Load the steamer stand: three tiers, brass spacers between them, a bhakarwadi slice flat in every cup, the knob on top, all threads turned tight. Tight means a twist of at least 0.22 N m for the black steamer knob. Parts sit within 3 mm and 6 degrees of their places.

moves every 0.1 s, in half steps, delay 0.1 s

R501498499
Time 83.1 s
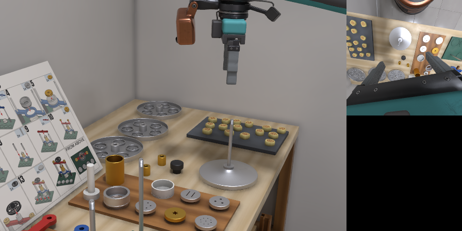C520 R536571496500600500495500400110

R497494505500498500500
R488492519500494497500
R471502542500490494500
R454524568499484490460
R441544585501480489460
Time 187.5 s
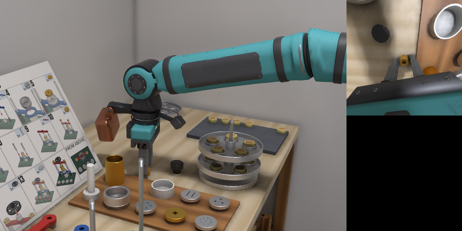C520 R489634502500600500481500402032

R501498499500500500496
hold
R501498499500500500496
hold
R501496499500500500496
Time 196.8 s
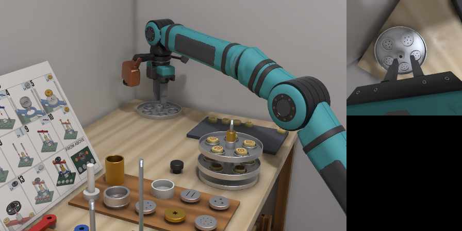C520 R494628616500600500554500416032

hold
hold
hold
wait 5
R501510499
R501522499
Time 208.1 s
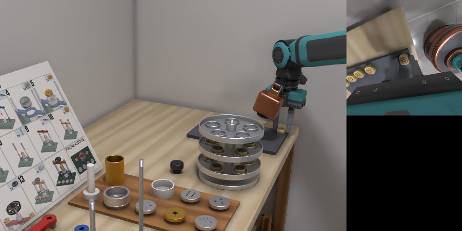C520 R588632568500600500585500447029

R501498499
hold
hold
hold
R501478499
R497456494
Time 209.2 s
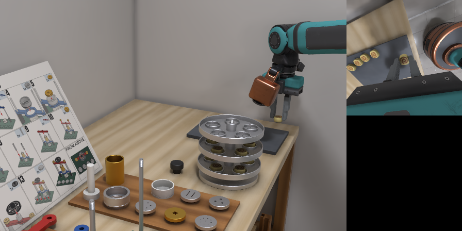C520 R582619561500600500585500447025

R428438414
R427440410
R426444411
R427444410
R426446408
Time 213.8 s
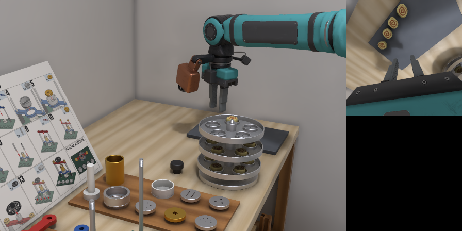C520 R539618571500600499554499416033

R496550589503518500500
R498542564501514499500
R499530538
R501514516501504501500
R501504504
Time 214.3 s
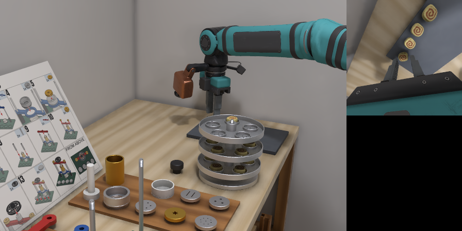C520 R537628588501600500544500410033

hold
hold
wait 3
R503504497
R502512496500498500500
R500516497
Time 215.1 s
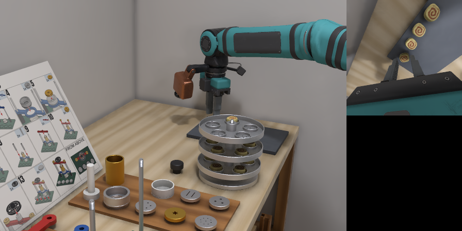C520 R537629588500600500544500410033

R500514497
R501508499
hold
hold
R501496499500500500495
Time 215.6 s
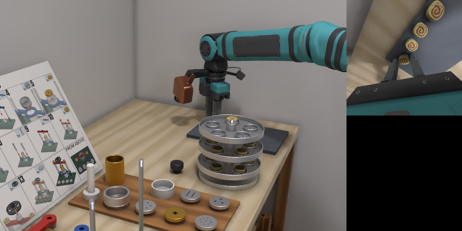C520 R537632588500600500545500411033

hold
hold
hold
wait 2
R501478499
R502458493
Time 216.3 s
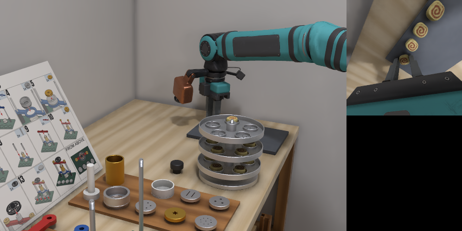C520 R537632588500600500545500411028

R499436466500506500500
R497428433500512500500
R491426406500516500500
R492432395500518500500
R489440389500520500500
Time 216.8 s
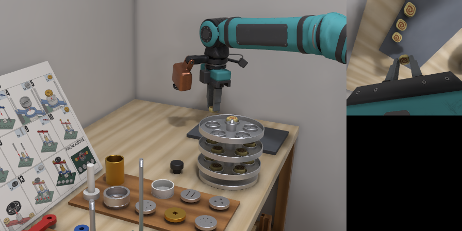C520 R536618576500600500538500408028

R491444388500520500500
R489446386500520500500
R489448386500520500500
R491450385499520501500
R491450385499520501500
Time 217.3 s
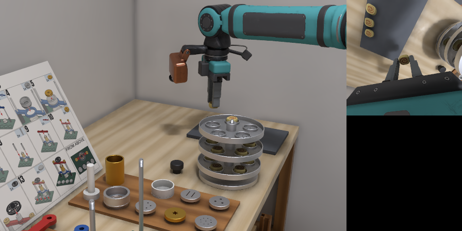C520 R533606550501600501523501403028

R489452383499520501500
R489454383500520500500
R490462380500522500500
R490472380500522500500
R491488388499520501500
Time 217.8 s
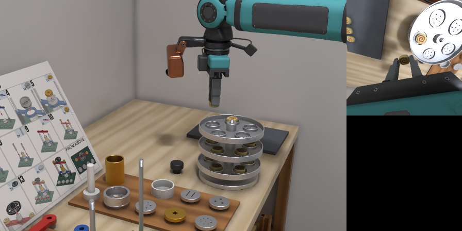C520 R531597524500600501506501400028

R493508405499516501500
R495522437499510501500
R499526466
R499518487
hold
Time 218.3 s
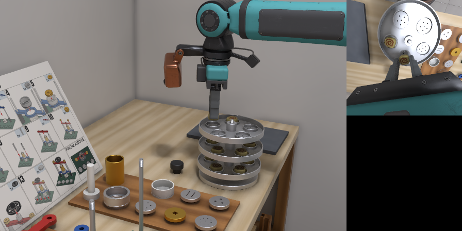C520 R529600508500600500496500400028

R501498499500502500500
hold
hold
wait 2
R502504496
R502512496500498500500
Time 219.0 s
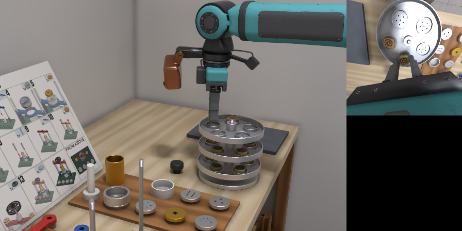C520 R529600508500600500496500400028

R503516497
R501514499
R501508499
R501502499500500500504
hold
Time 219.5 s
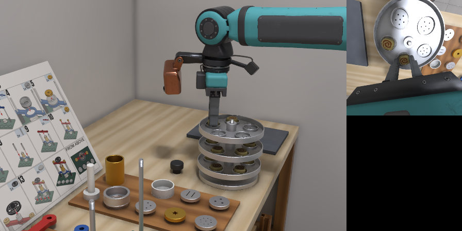C520 R529604507500600500496500400028

hold
hold
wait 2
R501480499
R503462503
R515454532500504500500
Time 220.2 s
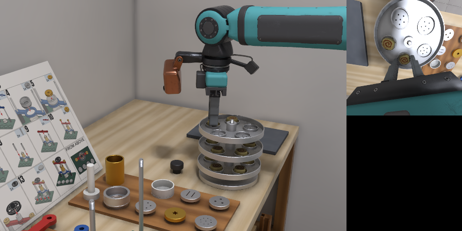C520 R529602508500600500496500400032

R527462567500508500500
R539484597500512500500
R541506608500514500500
R543520611500514500500
R543528611500514500500
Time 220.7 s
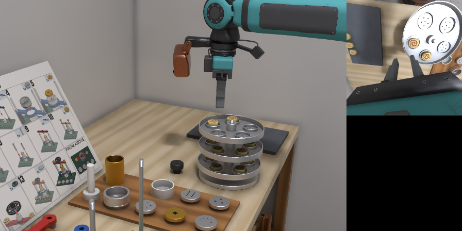C520 R536598526500600499489499401032

R543530611503514500500
R543532611503514500500
R543534611501514499500
R542538610501514499500
R541542608501514499500
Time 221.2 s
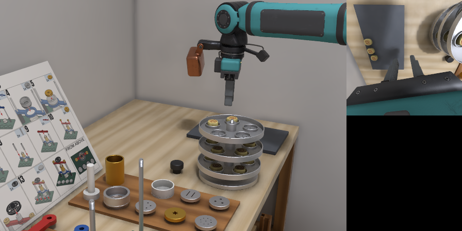C520 R545606552500600499478499403032

R541544606503514500500
R541550603501514501500
R537558598501512501500
R532564584501510499500
R527566567501508499500
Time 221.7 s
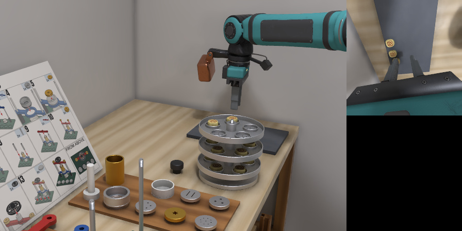C520 R554618576499600499467499405032

R518556541
R510540520
R504520504
hold
hold
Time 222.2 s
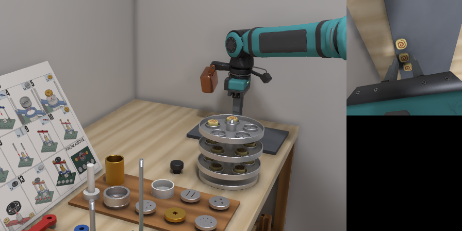C520 R556629584500600500465500406032

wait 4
R500504497
R500512497
R500518497
R501514499500498500500
R501506499
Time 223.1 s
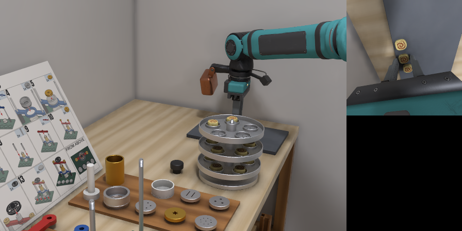C520 R556631583500600500465500406032

R501500499
hold
R501498499500500500496
hold
hold
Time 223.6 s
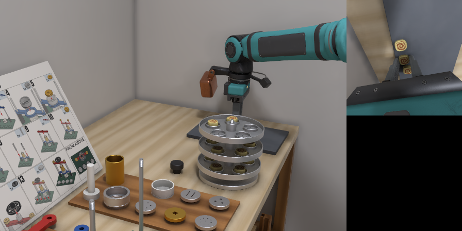C520 R556632584500600500466500406028

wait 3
R501478499
R502458493
R499436466
R498428435
R495428408
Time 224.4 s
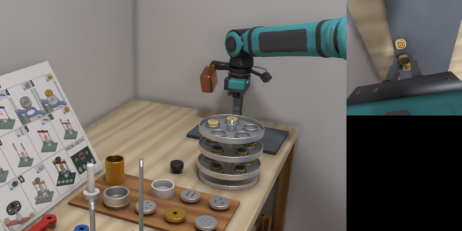C520 R556626582500600500466500406028

R497432395
R495440389500498500500
R496444388
R495446386
R495448386
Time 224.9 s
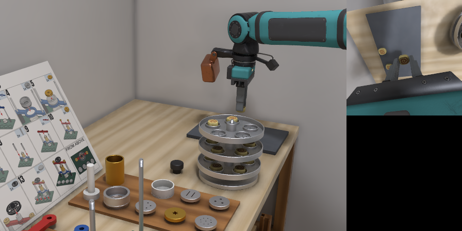C520 R555612559500600500466500406028

R494448385
R495450384500498500500
R495452384
R495456384
R495462381499498501500
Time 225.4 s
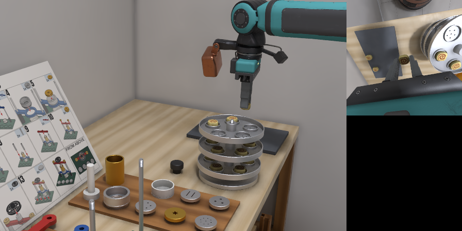C520 R553601533501600501467501406028

R495470381
R495488389
R495508405
R498524438
R502526466
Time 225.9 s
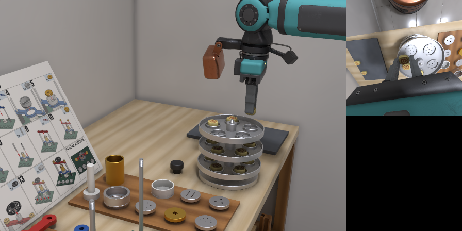C520 R552596508500600501468501405028

R502518487
R502506496
hold
hold
hold
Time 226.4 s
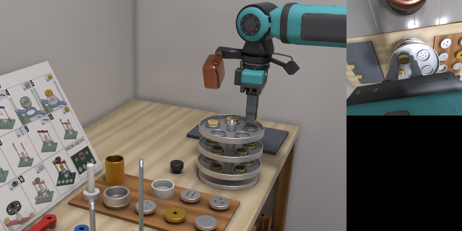C520 R552600503500600500468500405028

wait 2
R501506499
R501512499
R501518499
R503514500
R503508500
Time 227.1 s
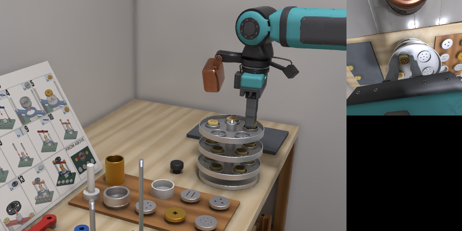C520 R552603503500600500468500405028

R501502499501500501504
hold
hold
hold
R501476499
R503456506500496500500
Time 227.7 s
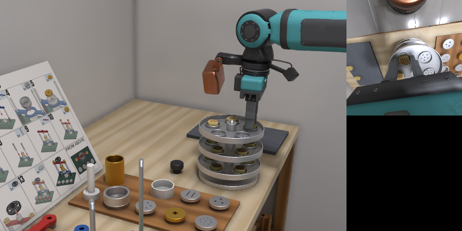C520 R552604503500600500468500405032

R510452542500474500500
R519470585500452500497
R523496616500434500500
R524516629500428500500
R526526627500426500500
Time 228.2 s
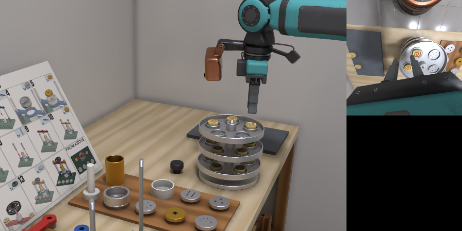C520 R554597516499600500493500400032

R526532627501428499500
R526536625501428499500
R526540625501428499500
R526542625503430500500
R526546622503430500500
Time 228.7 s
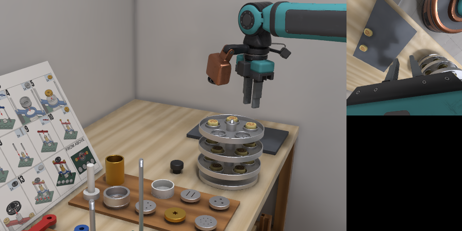C520 R559605546500600499549499413029

R525552618501432499500
R522560612501434499500
R519570599500442500500
R518572580500452500500
R513562550500470500500
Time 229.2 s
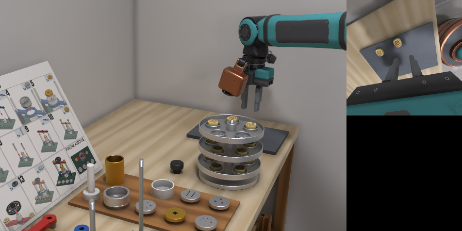C520 R564619573500600499586500449029

R507544526503484500500
R503524506
hold
hold
hold
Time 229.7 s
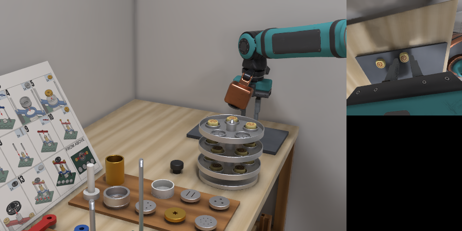C520 R565629580500600500593500462029

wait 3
R501504499500498500500
R501512499
R500516497500496500500
R502514496500496500500
R502508496
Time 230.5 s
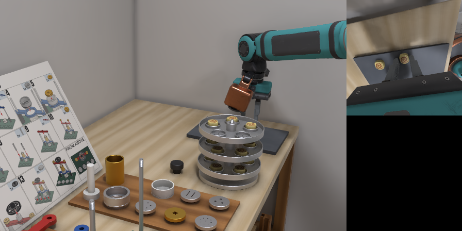C520 R565631580500600500593500463029

hold
R501498499
R501496499500500500496
hold
hold
